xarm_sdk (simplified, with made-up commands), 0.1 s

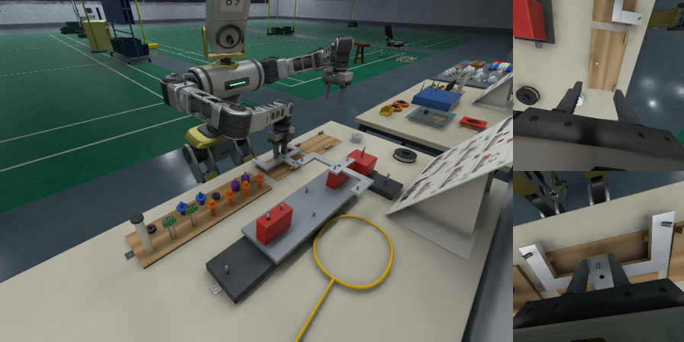R 277 87 30, 0 0 -100, -2 100 0, 36. L 330 340 225, 0 1 -100, -100 8 0, 58. Base. Camera 846 -560 559, -60 54 -58, 66 75 1
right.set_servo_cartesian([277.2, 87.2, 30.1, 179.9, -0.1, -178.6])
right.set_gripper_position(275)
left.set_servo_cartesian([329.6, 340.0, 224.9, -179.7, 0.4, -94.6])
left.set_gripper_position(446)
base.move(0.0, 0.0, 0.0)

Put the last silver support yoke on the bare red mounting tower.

right.set_servo_cartesian([277.2, 87.2, 34.1, 179.9, -0.1, -178.6])
right.set_gripper_position(196)
